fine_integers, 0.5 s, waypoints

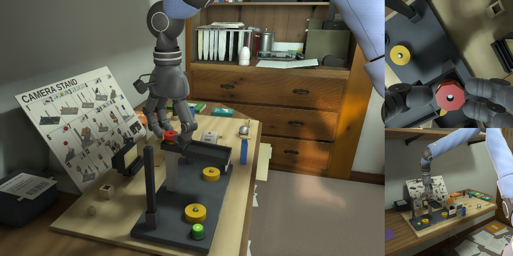R 614 -541 177, -2 -1 -100, 9 -100 0, 37, tips 0 -30 158, 15 29 160, -15 29 160. Base. Camera 913 -4 461, -51 -77 -39, -83 56 0
61422,-54052,17727,31339,1431,-361,3651,0,-3023,15833,1517,2880,16025,-1517,2877,16024,0,0,0

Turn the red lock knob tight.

61397,-54114,17705,31067,4292,-366,3639,0,-3054,15915,1517,2889,16015,-1517,2860,16026,-1,1,2
